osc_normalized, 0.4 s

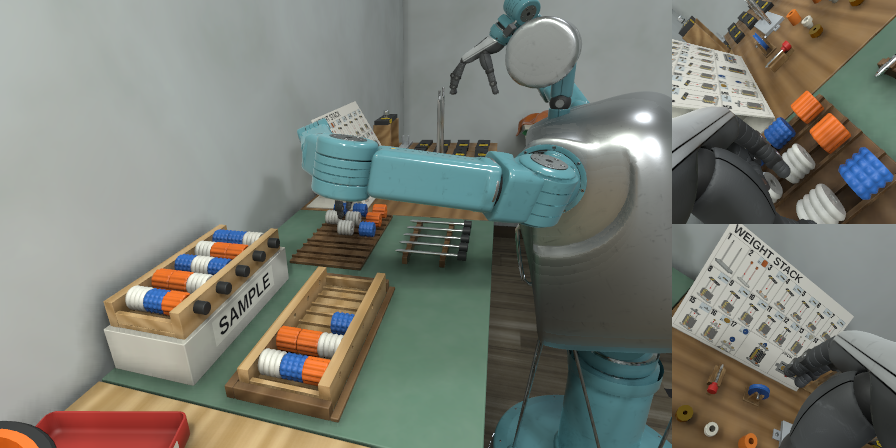R 440 -282 317, 0 0 -100, 100 0 0, 96, tips 15 -12 123, 21 106 124, 4 106 125. L 596 134 80, 0 0 -100, -30 95 0, 28, tips 15 -17 124, 15 -77 125, 6 -43 74. Base. Camera -10 939 447, 58 -73 -37, -80 -60 -7

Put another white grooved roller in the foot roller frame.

[0.000, 0.000, 0.000, 0.000, 0.000, 0.000, -1.00, 0.000, 0.000, 0.000, 0.000, 0.000, 0.000, 0.000, 0.000, 0.000, 0.002, 0.004, -0.132, 0.000, 0.000, 0.000, 0.41, 0.000, 0.000, 0.000, 0.000, 0.000, 0.000, 0.000, 0.000, 0.000, 0.000, 0.000, 0.000]
